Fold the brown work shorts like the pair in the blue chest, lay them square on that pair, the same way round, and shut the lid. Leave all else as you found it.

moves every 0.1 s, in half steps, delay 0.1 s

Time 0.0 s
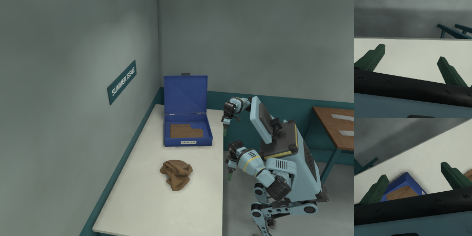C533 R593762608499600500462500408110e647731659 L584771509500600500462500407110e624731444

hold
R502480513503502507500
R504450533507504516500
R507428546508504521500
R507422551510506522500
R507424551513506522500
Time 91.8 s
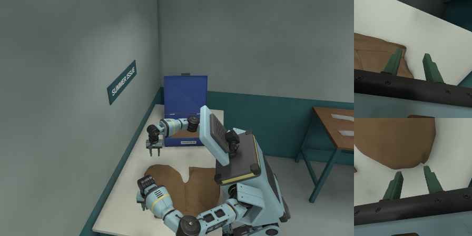C533 R458782562500600500400500500044e528736596 L458782450501600500400501507044e509737394

hold
hold
hold
hold
R491518504500504500500 L505522515
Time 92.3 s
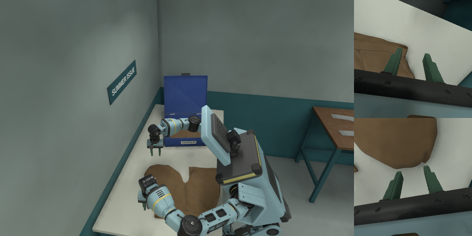C533 R459781562500600499400500500044e528736596 L459781451501600500400501507044e510737394

R479540508500508500497 L510546530500502500500
R475550510500510500500 L511558535
R477548512500510500500 L511554535500502500500
R477544512502510501500 L514552534
R478546510502510501500 L514552534500502500500
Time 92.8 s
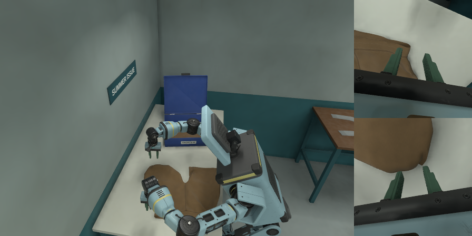C533 R454790564500600499400500506041e526741593 L462792457501600500400501509044e508742396

R476546509500510500500 L512554533
R475548510500510500497 L512556533501502503500
R475546510502510501500 L512554533
R479542508502508501500 L512550533500502500500
R487526506500506500500 L506530520
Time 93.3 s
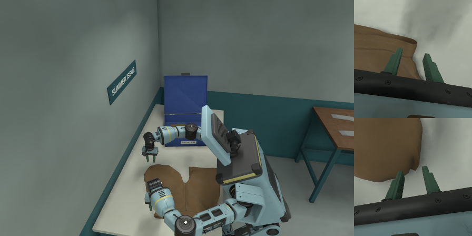C533 R448802567500600500401500515038e523748586 L465806466500600500401500510044e505748401

L503512507
R500500500
hold
hold
hold
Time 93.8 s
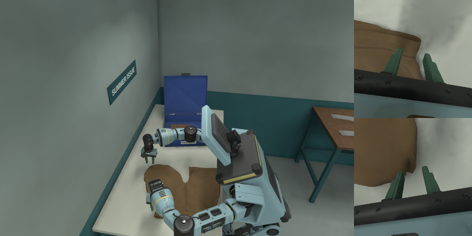C533 R446806567500600500402500518038e522750583 L466810469500600500401500511044e504750403

R498508496500504500500 L500504500500502500500
R497516493500506500500 L500510500
R496522491500508500500 L498514499500502500500e500500500
R495522492500510500500 L498514499500502500500e501498498
R495520492500510500500 L501512498500502500500
R496520491500510500500 L501512498500502500500
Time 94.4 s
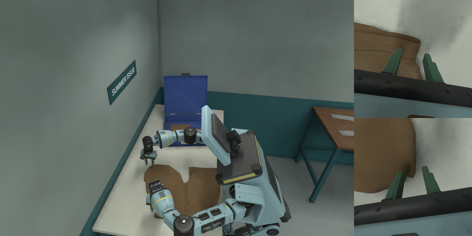C533 R446810566500600500403500524038e521752581 L466813469500600500401500512044e504750403

R498522492500508500500 L501514498500502500500
R497522493500508500500 L500514500500502500500
R497520493500510500500 L500512500500502500500
R496518491500508500500 L500510500502502501500
R498512496502506501500 L501508498
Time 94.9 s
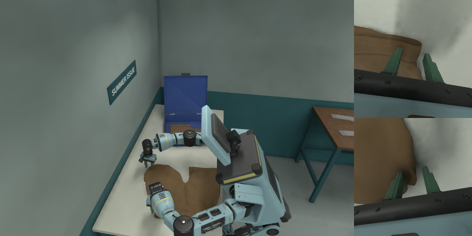C533 R445816564500600500405500532038e521755577 L466816469500600500401500514044e504752403

hold
L500500500
R500500500
hold
R500502500
R500504500 L499504502
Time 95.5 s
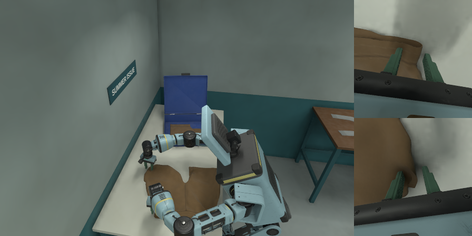C533 R444817563500600500406500534038e520756576 L466817468500600501401500514044e504752402

R500506500 L499506502
R500508500 L500508500
R500508500 L500508500
L500508500
R500508500 L500508500
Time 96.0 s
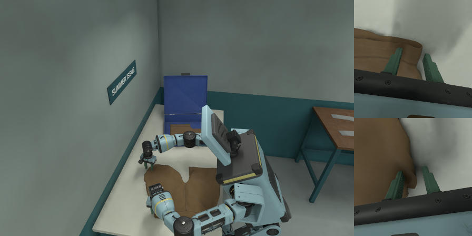C533 R445818563500600500406500534038e520756576 L466818468500600501401499514044e504753402

R500508500500500500495 L500508500498500499494
hold
R498506499500500500494 L498506499500500500493
hold
R497508501500500500494 L498506499502500501493
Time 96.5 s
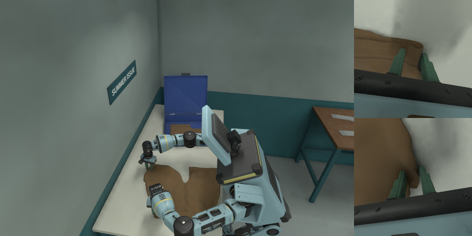C533 R445818563500600500406500534027e520756576 L466818468500600500401500515031e504753403

hold
R497506501499500502495 L498508499500500500494
hold
R497508501500500500493 L498506499499500502493
R497508501
